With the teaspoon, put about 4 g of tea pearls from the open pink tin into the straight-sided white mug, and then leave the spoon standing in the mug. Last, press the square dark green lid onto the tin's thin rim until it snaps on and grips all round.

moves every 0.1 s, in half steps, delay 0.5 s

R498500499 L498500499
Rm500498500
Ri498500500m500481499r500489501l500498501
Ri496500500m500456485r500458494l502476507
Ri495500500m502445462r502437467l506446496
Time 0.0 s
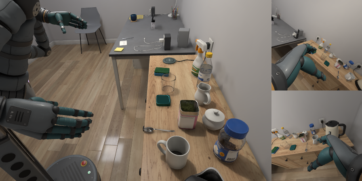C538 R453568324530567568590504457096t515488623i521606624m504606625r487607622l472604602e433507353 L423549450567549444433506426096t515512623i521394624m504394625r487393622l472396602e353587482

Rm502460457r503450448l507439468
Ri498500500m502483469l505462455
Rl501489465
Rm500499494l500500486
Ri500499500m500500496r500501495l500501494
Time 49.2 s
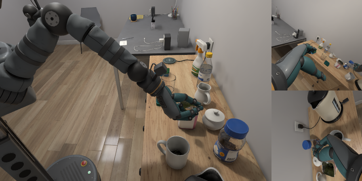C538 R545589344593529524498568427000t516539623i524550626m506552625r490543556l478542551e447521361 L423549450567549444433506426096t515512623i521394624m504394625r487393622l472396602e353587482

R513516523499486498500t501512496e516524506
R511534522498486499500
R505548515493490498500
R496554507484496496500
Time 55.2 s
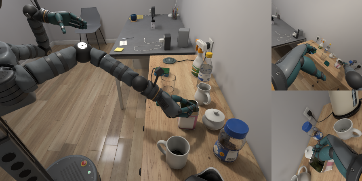C538 R547610366588536531517538409000t515540624i524551626m506552625r490543556l478542551e444558395 L423549450567549444433506426096t515512623i521394624m504394625r487393622l472396602e353587481

R505498467534500511500
R504498470534500511500e529470427
R503496474534500511500e522484439
R503498476532500509500e518500455
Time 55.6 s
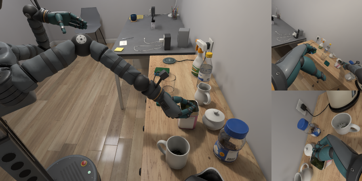C538 R548610364586535538513557419000t515540624i524550626m506552625r490543556l478542551e449547386 L423549450567549444433506426096t515512623i521394624m504394625r487393622l472396602e353587482

R501502477532500509500e518512463
R501508477533500511500e518522470
R501510481533502513500e519530473
R500510485532502516500e516532477
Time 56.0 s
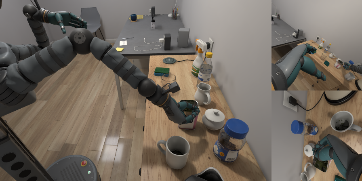C538 R550610358583530547507577437000t515540624i524550626m506552625r490543556l478542551e455540372 L423549450567549444433506426096t515512623i521394624m504394625r487393622l472396602e353587482

R500510487530502516500e514536477
R499510488528504517500e515534473
R497508490530504516500e512530469
R495502491529504514500e510526470
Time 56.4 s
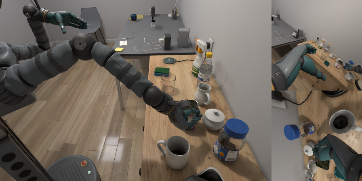C538 R551611354581525553500591458000t515540624i524550626m506552625r490543556l478542551e459543364 L423549450567549444433506426096t515512623i521394624m504394625r487393622l472396602e353587481

R489492491527508507500e506512484
R485482492525512501500
R484480494521512500500
R486484494516510499500
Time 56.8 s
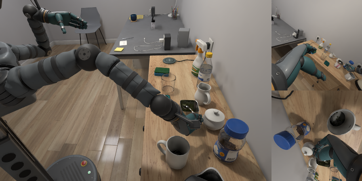C538 R551614351579523556487597480000t515540624i524550626m506552625r490543556l478542551e462550358 L424549450567549444433506426096t515512623i521394624m504394625r487393622l472396602e353587482

R491490497
hold
hold
hold
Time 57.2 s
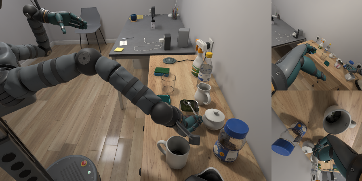C538 R549611349583515554482598499000t515540624i524550626m506552625r490543556l478542551e462548355 L423549450567549444433506426096t515512623i521394624m504394625r487393622l472396602e353587482

hold
hold
hold
hold
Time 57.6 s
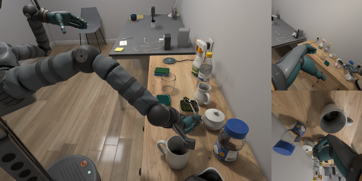C538 R549610349584513553483598503000t515540624i524550626m506552625r490543556l478542551e461547355 L424549450567549444433506426096t515512623i521394624m504394625r487393622l472396602e353587482

hold
R492492494503506497500
R483484484504514493500
R471478473503520491500
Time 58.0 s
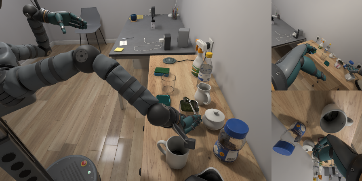C538 R549610349584513553483598503000t515540624i524550626m506552625r490543556l478542551e461547355 L423549450567549444433506426096t515512623i521394624m504394625r487393622l472396602e353587482

R460478462503526491500
R449482455504530493500
R444488450501532498500
R444492450500532500500
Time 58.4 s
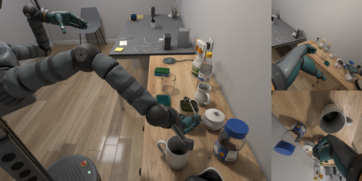C538 R548608347587510549485599506000t515540624i524550626m506552625r490543556l478542551e460544355 L424549450567549444433506426096t515512623i521394624m504394625r487393622l472396602e353587482

R444492450500532500500
R445492447498530499500e486478510
R447492447496528499500
R450492444494526502500
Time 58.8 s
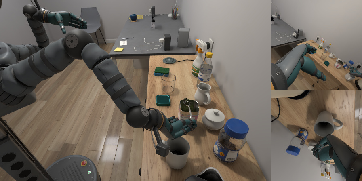C538 R538605337596505529492599510000t515540624i524550626m506552625r490543556l478542551e456535358 L423549450567549444433506426096t515512623i521394624m504394625r487393622l472396602e353587482

R452490443495524504500
R453490445493522504500e493490504
R456490448490522503500e493494506
R465494460481516508500e495502524
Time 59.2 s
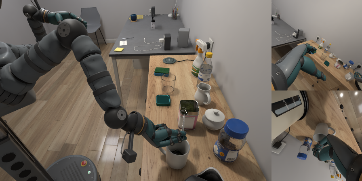C538 R526603324600505506494599510000t515540624i524550626m506552625r490543556l478542551e453530361 L423549450567549444433506426096t515512623i521394624m504394625r487393622l472396602e353587482

R479496477471510515500e493510542
R492498494462506520500e492518557
R499500504459502523500e489522562
R503500510457500525500
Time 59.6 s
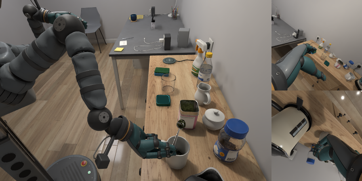C538 R517602311599508488493600505000t515540624i524550626m506552625r490543556l478542551e452528362 L423549450567549444433506426096t515512623i521394624m504394625r487393622l472396602e353587481

R504498513455500526500e485510542
R508496519455502526500
R511496522457502525500t501512495m500495498
R513492523457500523500
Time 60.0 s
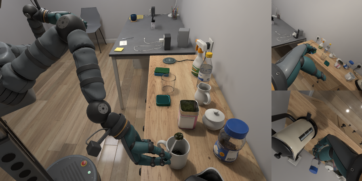C538 R514602309597517481479596480000t515540624i524550626m506552625r490543556l478542551e450531373 L423549450567549444433506426096t515512623i521394624m504394625r487393622l472396602e353587482

R516488525457500523500
R517490528457500523500
R516492533457502525500
R514496533459502525500e518542524
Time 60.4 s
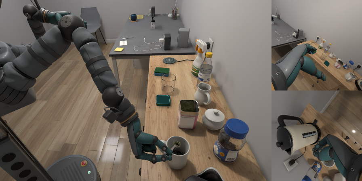C538 R516602312592528472461578451000t515540624i524550626m506552625r490543556l478542551e447530377 L423549450567549444433506426096t515512623i521394624m504394625r487393622l472396602e353587481

R513500530463500521500e515552537
R505516515e512546528
R496532499498500501500e512532511
R490540488508500493500
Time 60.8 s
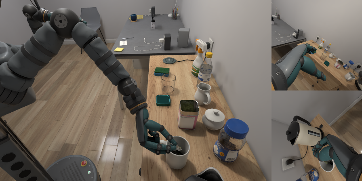C538 R520600319586534463450550429000t515540623i524550625m506552625r490543556l478542551e448527370 L423549450567549444433506426096t515512623i521394624m504394625r487393622l472396602e353587481

R490542486512500492500
R494534495509500495500
R501522502502500499500
R502514506
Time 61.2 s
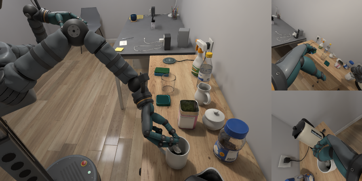C538 R522604323583536457446533423000t515540623i524550625m506552625r490543556l478542551e451536376 L423549450567549444433506426096t515512623i521394624m504394625r487393622l472396602e353587482

R499510504498500501500
Rt503512496m499494497
R498500501
hold
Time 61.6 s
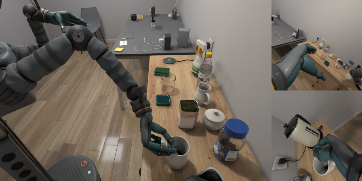C538 R522612321584535459447539425000t515540623i524550625m506552625r490543556l478542551e453540376 L423549450567549444433506426096t515512623i521394624m504394625r487393622l472396602e353587482

hold
hold
hold
hold
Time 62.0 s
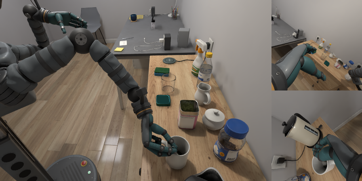C538 R522613322584535458447538424000t515540624i524550625m506552625r490543556l478542551e453541377 L423549450567549444433506426096t515512623i521394624m504394625r487393622l472396602e353587482

hold
hold
hold
hold
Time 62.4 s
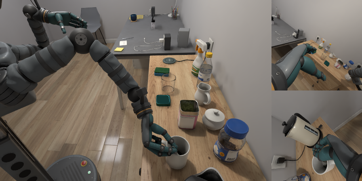C538 R522613322584535459447538424000t515539624i524550625m505552625r490543556l478542551e453541377 L423549450567549444433506426096t515512623i521394624m504394625r487393622l472396602e353587482

hold
hold
hold
hold
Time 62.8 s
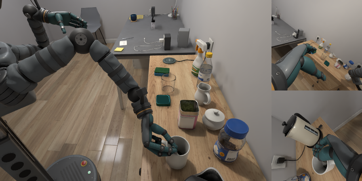C538 R522613322584535459447538424000t515539624i524550625m505552625r490543556l478542551e453541377 L423549450567549444433506426096t515512623i521394624m504394625r487393622l472396602e353587482

hold
hold
hold
hold
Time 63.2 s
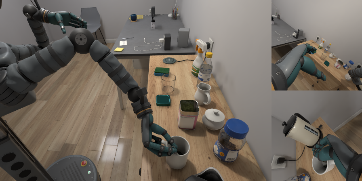C538 R522613322584535459447538424000t515539624i524550625m505552625r490543556l478542551e453541377 L423549450567549444433506426096t515512623i521394624m504394625r487393622l472396602e353587482

hold
hold
hold
hold
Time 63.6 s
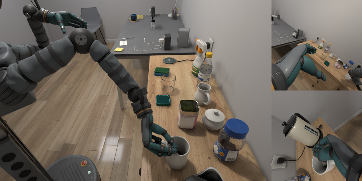C538 R522613322584535459447538424000t515539624i524550625m505552625r490543556l478542551e453541377 L423549450567549444433506426096t515512623i521394624m504394625r487393622l472396602e353587482

hold
hold
hold
hold
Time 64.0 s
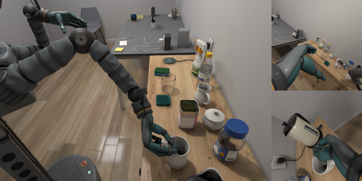C538 R522613322584535459447538424000t515539624i524550625m505552625r490543556l478542551e453541377 L423549450567549444433506426096t515512623i521394624m504394625r487393622l472396602e353587482

hold
hold
hold
hold
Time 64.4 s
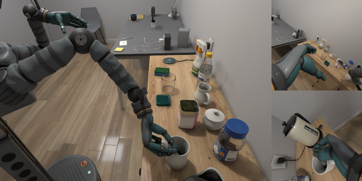C538 R522613322584535459447538424000t515539624i524550625m505552625r490543556l478542551e453541377 L423549450567549444433506426096t515512623i521394624m504394625r487393622l472396602e353587482

hold
hold
hold
hold
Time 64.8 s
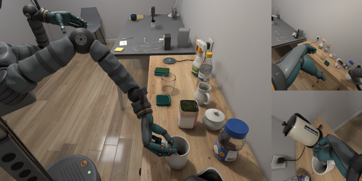C538 R522613322584535459447538424000t515539624i524550625m505552625r490543556l478542551e453541377 L423549450567549444433506426096t515512623i521394624m504394625r487393622l472396602e353587482

hold
hold
hold
hold
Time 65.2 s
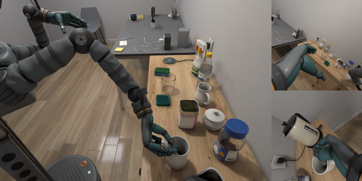C538 R522613322584535459447538424000t515539624i524550625m505552625r490543556l478542551e453541377 L423549450567549444433506426096t515512623i521394624m504394625r487393622l472396602e353587482

hold
hold
hold
hold
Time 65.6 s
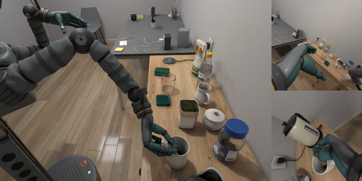C538 R522613322584535459447538424000t515539624i524550625m505552625r490543556l478542551e453541377 L423549450567549444433506426096t515512623i521394624m504394625r487393622l472396602e353587482

Rt501507497i499496498m500497498
Rt500501500i500499500m500499500
Rt500499500i500501500m500501500
Rt500499500i500501500m500502500
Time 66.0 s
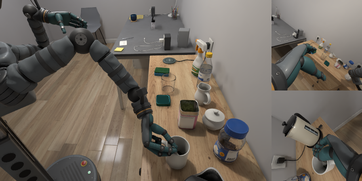C538 R522613322584535459447538424000t515539624i524550625m505552625r490543556l478542551e453541377 L423549450567549444433506426096t515512623i521394624m504394625r487393622l472396602e353587482

Rt500498500i500503500m500502500
Rt500498500i500503500m500503500
Rt500492500i500511500m500509500r500499502l500499501
Rt500487500i500515500m500514500r500498506l501498505
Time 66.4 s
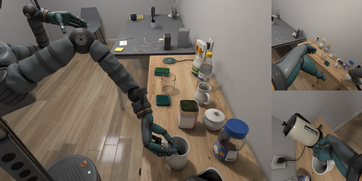C538 R522613322584535459447538424000t515538624i524551626m505553626r490543556l478542551e453541377 L423549450567549444433506426096t515512623i521394624m504394625r487393622l472396602e353587482

Rt500483500i500519500m500517500r500499505l500499504
Rt500481500i500517500m501518500r500499503l501498504
Rt500481500i500518500m501518500r500500502l501499504
Rt500481500i500518500m501517500r500500502l501499504
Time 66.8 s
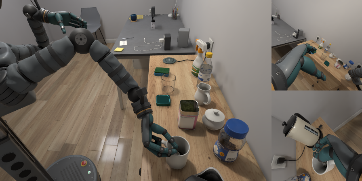C538 R522613322584535459447538424007t515535624i524556626m505557625r490543556l478541551e453541377 L423549450567549444433506426096t515512623i521394624m504394625r487393622l472396602e353587482

Rt501484501i500518500m500517500r500500502
Rt501486500i500517500m500517500r500500502
Rt500487498m500516499r500500502
Ri500508498r500500502
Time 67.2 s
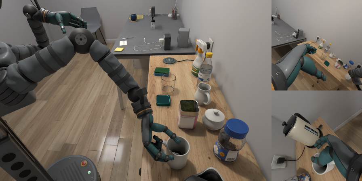C538 R522613322584535459447538424058t515510624i524582626m506583626r490541562l479539557e453541377 L423549450567549444433506426096t515512623i521394624m504394625r487393622l472396602e353587482

Rm500505500
Rr500499501
Rt500499500
hold
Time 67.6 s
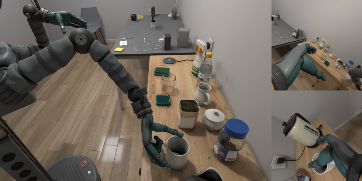C538 R522613322584535459447538424096t515491624i524602626m507604625r490541565l479539559e453541377 L423549450567549444433506426096t515512623i521394624m504394625r487393622l472396602e353587482

hold
hold
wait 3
R496498499
hold
